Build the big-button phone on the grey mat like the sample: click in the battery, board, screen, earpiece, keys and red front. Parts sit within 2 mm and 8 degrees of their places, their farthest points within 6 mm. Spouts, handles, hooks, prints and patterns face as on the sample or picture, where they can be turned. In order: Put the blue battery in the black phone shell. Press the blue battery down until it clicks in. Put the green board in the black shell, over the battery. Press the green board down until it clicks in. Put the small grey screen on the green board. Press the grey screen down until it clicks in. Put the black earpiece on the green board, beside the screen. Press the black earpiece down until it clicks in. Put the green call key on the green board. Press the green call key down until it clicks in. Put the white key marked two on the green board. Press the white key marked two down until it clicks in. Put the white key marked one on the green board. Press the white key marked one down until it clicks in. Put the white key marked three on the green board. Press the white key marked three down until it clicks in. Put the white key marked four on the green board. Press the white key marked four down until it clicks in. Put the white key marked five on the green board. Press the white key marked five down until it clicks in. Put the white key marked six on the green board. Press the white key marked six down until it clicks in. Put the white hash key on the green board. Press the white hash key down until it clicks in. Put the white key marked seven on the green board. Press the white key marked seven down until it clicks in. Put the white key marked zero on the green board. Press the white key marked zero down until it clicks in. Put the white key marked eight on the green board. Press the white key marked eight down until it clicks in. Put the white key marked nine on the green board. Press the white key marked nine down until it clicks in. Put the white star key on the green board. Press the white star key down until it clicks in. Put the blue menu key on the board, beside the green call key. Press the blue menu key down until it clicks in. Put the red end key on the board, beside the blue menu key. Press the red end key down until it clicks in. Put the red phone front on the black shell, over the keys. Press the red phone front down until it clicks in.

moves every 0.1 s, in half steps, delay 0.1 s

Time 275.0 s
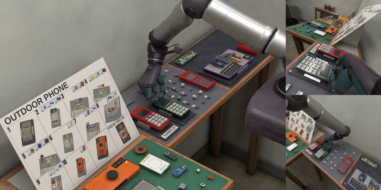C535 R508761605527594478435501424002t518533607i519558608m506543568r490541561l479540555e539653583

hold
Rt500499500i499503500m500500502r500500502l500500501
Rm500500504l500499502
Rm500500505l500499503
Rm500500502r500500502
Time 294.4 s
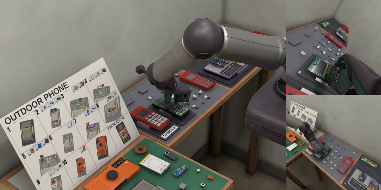C535 R523760595500600500565500576004t518532607i518559608m506544564r490542557l478541552e535646515

hold
Rt499500500i500502500m500500502r500499502l500499501
Rt500501500m500499505r500500503
Rm500499507r500499504l501497503
Rm500500506l501499506
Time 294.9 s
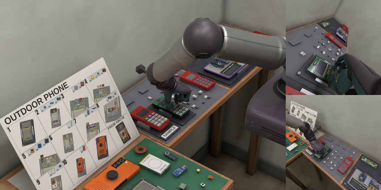C535 R523760595500600500565500576007t518531606i518562608m506543569r490541560l478540554e535646515

Rm500500505r500500502
Rr500500502
Rr500500502l500500502
R503500500m500500501r500500502
R504500498r500500502
R505500496r500500502
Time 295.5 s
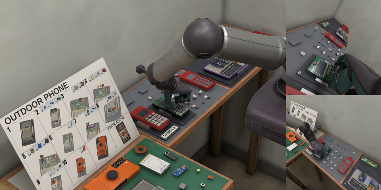C535 R523760595500600500565500576007t518531606i518562608m506543574r490541564l478539560e535646515

hold
hold
R503500500
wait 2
Rt500505500i500495500
hold
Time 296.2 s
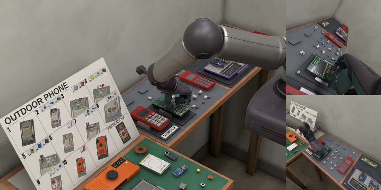C535 R524760594500600500565500576005t518532606i518562608m506543574r490541566l478539560e535646515

Ri500495500
Rt500499499i500499499
Rt500501498i501497498m500500499l500500499
Rt500503497i501495497m500500497r500500497l501500497
Ri501496498
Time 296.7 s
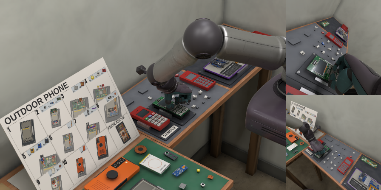C535 R524760594500600500565500576003t517533606i518559608m506543573r490541565l479539559e535646515

Rm500500497r500500497
Rm500500497r500500497l500500498
Rm500500497l500500498
Rm500500497r500500497l500500498
Rm500500497r500500497l501501498
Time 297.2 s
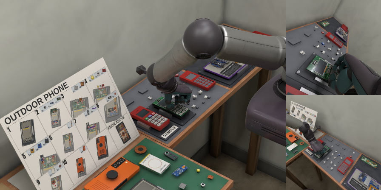C535 R524760594500600500565500576003t517533606i519559608m506543568r490540561l479539555e536646515

R502498501500504500500
R502498501500510500500m500501498r500501498l500501498
R502498501500510500500
hold
Rm500500499r499501499l500501499
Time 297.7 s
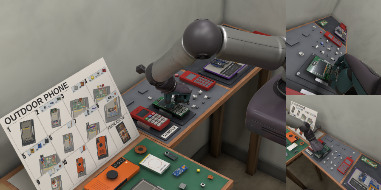C535 R523760594500600500568500573004t517533606i519559608m506544565r490541558l479541553e535647515

R503498500500502500500
hold
hold
hold
Rt500502499i500498499
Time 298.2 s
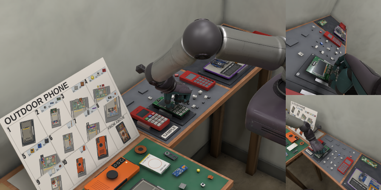C535 R524760594501600500569500572003t517533606i519559608m507544565r490542557l478541552e535647515

Rt500499500i500499500
Rt500498500i500502500
Rt500496500i500504500
Rt500498500i500505500m500500502r500500501l500499501
Ri499503500m500499505r500500502l501498503
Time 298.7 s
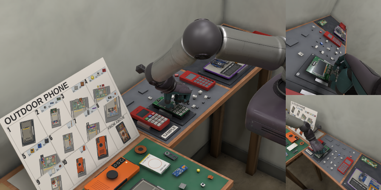C535 R524760594501600500569500572008t517530606i519561608m507544565r490542557l478541552e535647515

Rm500499507r500499506l501498503
Rm500500506l501499506
Rm500500504r500500504
Rr500500502
Rm500500502r500500502l500500502
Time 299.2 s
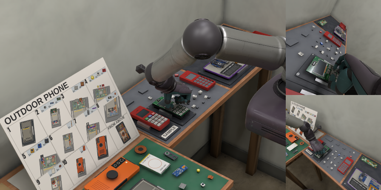C535 R524760594501600500569500572008t517530606i518564608m507543574r490541565l479539559e535647515

hold
R502496501
R502492501r500499501
R499490492
R491494475
R487500467
R490508477
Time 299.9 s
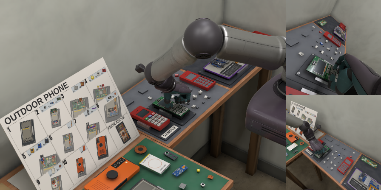C535 R522759592500600500569500572008t517530606i518564608m507543574r490540566l479539560e536646513

R496516489
R500520497
R500524497
R498528496
R498530496
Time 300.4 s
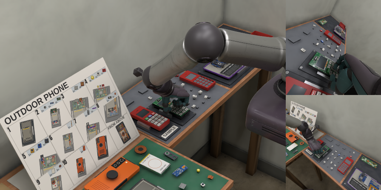C535 R522761590501600501569498572008t517530606i518563604m507543574r490540566l479539560e535649512

Ri499501505
Ri499502507
hold
Ri498503509
Ri498503510
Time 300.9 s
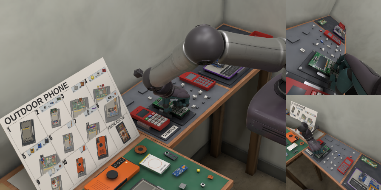C535 R522761590501600502570498572007t517530606i519562603m507543574r490540566l479539560e535649512

R495516494i498504510
R495500494i498504510
R502484501496486502500i498504509
R515470517496462502500
R530470533496434502500i499503504
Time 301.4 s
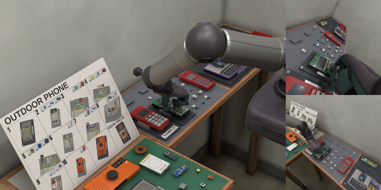C535 R521759590500600502566499575008t517530606i517563612m507543574r490540566l479539560e536647511

R542482547497412500500i500501498
R547496554500400500500i501498495
R547508554500396500500i501498494
R547510554500394500500
R547512554500392500500e478490607
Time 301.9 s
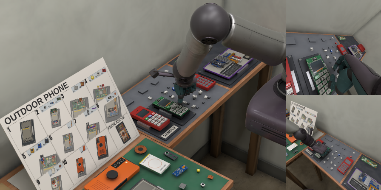C535 R531757602501600500496500600008t517530606i518564608m507543574r490540566l479539560e539636521

R547512554502392501500e472510622
R547512551499392502500e470528634
R545512550499398502500
R543512546499404502500
R539514538499420502500
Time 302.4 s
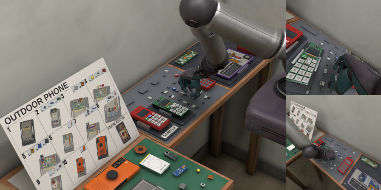C535 R539760614501600501427500568008t517530606i518564608m507543574r490540566l479539560e534641549

R531518529499440502500
R521524519499462502500
R511528511e490542535
R505524504
R503514500500498500500
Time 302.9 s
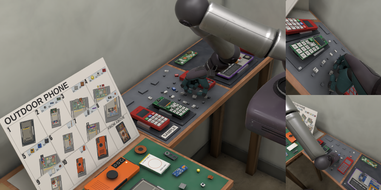C535 R543765618500600500410500544008t517530606i518564608m507543574r490540566l479539560e532650563

R503506500
hold
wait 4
Rt500504500i500495500
hold
Rt500504500i501495500
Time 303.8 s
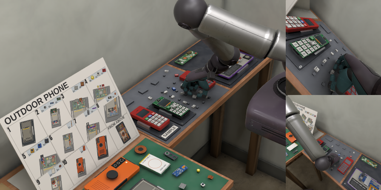C535 R543766618500600500410500544007t517531606i518563608m507543574r490540566l479539560e532651563

Ri501495500
Rt500499499i500499499
Rt500501498i500497498m500500498r500500498l500500498
R503490500t501502498m500500497r500500497l501500497
R501474498500502500500t501504498i501496498m500500497
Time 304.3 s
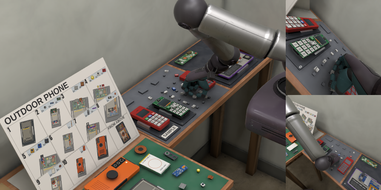C535 R543766618500600500410500544004t517532606i518559608m507543574r490540566l478539559e532650563

R493462492500518500500m500500497r500500497l501501497
R481462478500546500500m500500497r500500497
R470468464500574500500m500500497l500500498e513440391
R464478452500592500500m500500497r500500497l500500498e515446365
R460484447502600501500e521458355
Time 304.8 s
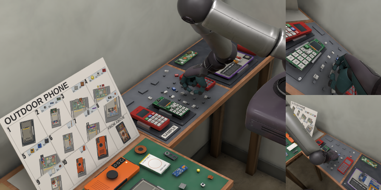C535 R540760615500600500422500563003t518533606i519559608m507544569r490540561l479540555e534641553

R460488444502602501500m500500497r500501498l500501498e526470358
R460488444500604500500e528486365
R460488444500604500500e524502380
R457488444500606500500m500501499r500501499l500501499e518518398
R457488444500604500500
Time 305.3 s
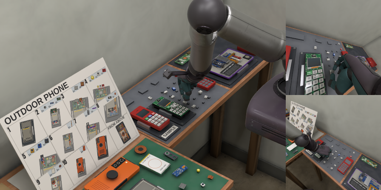C535 R530756602500600500495500600003t518533606i519559608m507544565r490541558l478541553e540635519

R459490446500598500500
R462492451498590499500
R469500461498572499500
R480512474498550499500
R490522487500528500500
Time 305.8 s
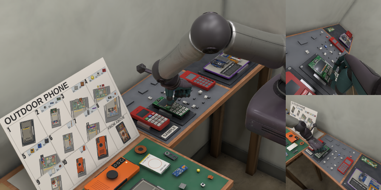C535 R522755592500600500555500584004t518533606i519559608m507545564r490541558l478542552e539641512

R498528493500514500500
R501524498
hold
hold
hold
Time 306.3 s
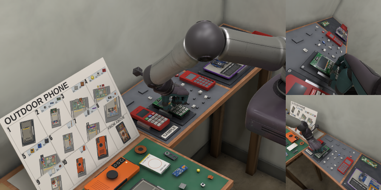C535 R521760591501600500566499576004t518533606i519559608m507545564r490541558l478542552e536647512

hold
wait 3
R503498500500494500500
R503500500500490500500
R503500500500490500500
hold
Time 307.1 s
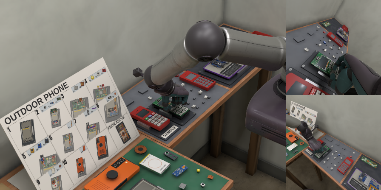C535 R521760591501600500563499578004t518533606i519559608m507545564r490541558l478542552e536646512

hold
hold
Rt500502499i500498499
Rt500500499i500499500
Rt500498500i500502500
Rt500497500i500503500
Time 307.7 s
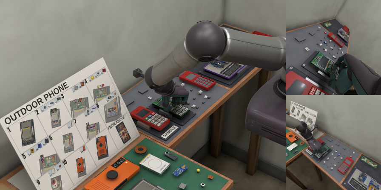C535 R521760591501600500561499579004t518533606i518559608m507545564r490541558l478542552e537646512

Ri500504500
Rt500499500m500499505r500498503l500498503
Rm500500506r500497504l500499503
Ri499501500m500500506r500499506l501498505
Rm500500505r500501504l501499504
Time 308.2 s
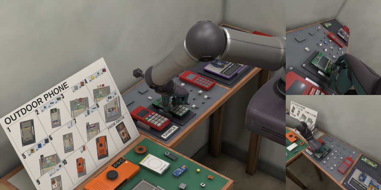C535 R521760591501600500561499579008t518530606i518563608m507544568r490540560l478540554e537646512

Rr500501503l501499504
Rr500500502l500500502
Rm500500502r500500502
R503496500
R503492500
R499490492499500502500
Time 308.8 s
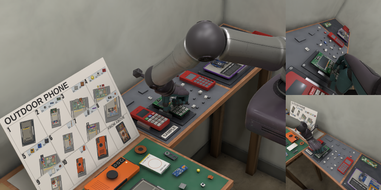C535 R521760591501600500561499579008t518530606i518564608m507544574r490540566l479539559e537646512

R491494475495500504500
R489500469494500505500
R493508477
R497514490
R501518498
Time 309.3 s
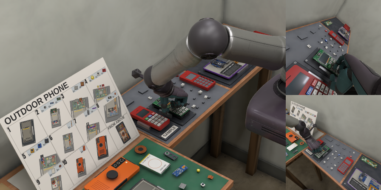C535 R519759586499600498561503579008t518530606i518564608m507544574r490540566l479539559e538644511

R501522498499500502500i500500501
R500528497
R498528496
R496528495i499502505
Ri499503507
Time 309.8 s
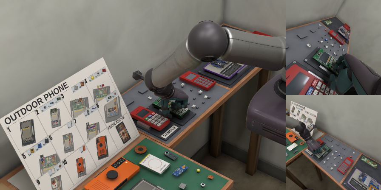C535 R520761587498600499562502578007t518530606i519561603m507544574r490540566l479539559e537646511

Ri498503508
Ri498504509
Ri498504510
R495514494i498505510
R495496494i498506510
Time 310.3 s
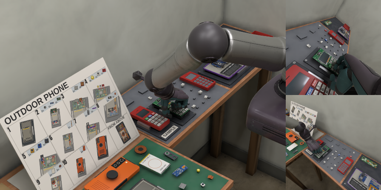C535 R520761587498600500562501578007t518530606i518561604m507544574r490540566l479539559e537646510

R496482512494486498500i498506509
R499470544492462491500
R500472586491436485500
R498484617491416478500i500499498
R498500630494402475500i501497495
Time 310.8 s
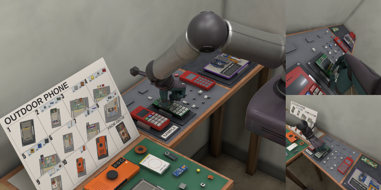C535 R518756598507600495534502594010t518530606i516567613m507544575r490540566l479539559e537640519

R496510633498396473500i501497494
R498514634504394472500
R498514634508394473500i500499499
R499514633512392474500
R498514630515392477500
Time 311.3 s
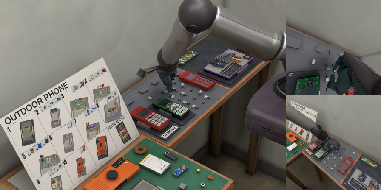C535 R518759628527596511458502591008t518531606i518564608m507544575r490540566l479539559e533641543

R501516630519394482500
R502516628522396484500e487564596
R505514622521402489500e487576589
R507514606522410491500e491580584
R507514586518428496500e499572577
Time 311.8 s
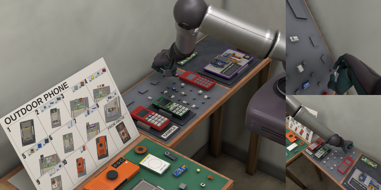C535 R518761654520589541410501543008t518531606i518563608m507544575r490540566l479539559e531650560

R505518562514446498500e503562565
R505522539508466499500e503550545
R503526520504482501500
R502524507
R502514501
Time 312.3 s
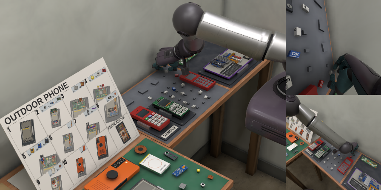C535 R518766666506585552401500512008t518531606i518563608m507544575r490540566l479539559e531662573

hold
hold
hold
hold
hold
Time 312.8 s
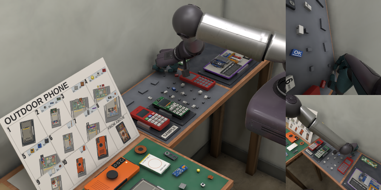C535 R518767666506585552401500511008t518531606i518563608m507544575r490540566l479539559e531664573

hold
R503498500500502500500t500504501i501495500
R504498501
R504498501500502500500t500504500i501494500
Rt500500499i500499499
Rt500500498i500497498m500500499r500500499
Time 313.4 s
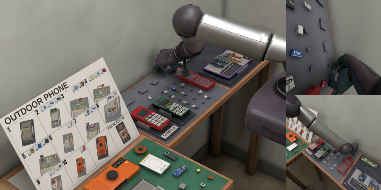C535 R518767666506585552401500512003t518533607i518559609m507544575r490540566l479539559e531663573

R503498500t500502498i500496498m500500497r500500497l501500497
R502486497500504500500
R503472490500510500500t500504499m500500497r500500497
R503468467500530500500i501496498m500500497r500500497l500500498
R505472441500554500500t500504498i501495498m500500497l500500498
